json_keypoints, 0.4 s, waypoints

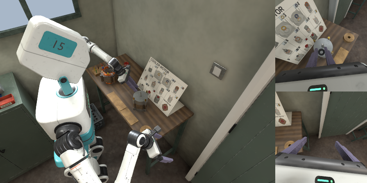R 490 -297 1021, 61 2 -79, 4 -100 0, 128. L 474 216 976, 52 -27 -81, -46 -89 0, 29. Camera 243 -632 1891, 19 65 -73, 96 -28 0
{"right": {"points": [416.7, -299.7, 1116.7, 486.4, -222.9, 1021.2, 492.9, -370.7, 1021.6]}, "left": {"points": [412.0, 248.0, 1073.5, 462.6, 194.1, 975.9, 485.2, 237.3, 975.9]}}

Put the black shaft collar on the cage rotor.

{"right": {"points": [416.8, -300.0, 1116.6, 486.4, -223.0, 1021.2, 493.0, -370.9, 1021.5]}, "left": {"points": [443.4, 221.3, 1088.5, 496.8, 171.6, 991.2, 514.7, 205.8, 991.2]}}
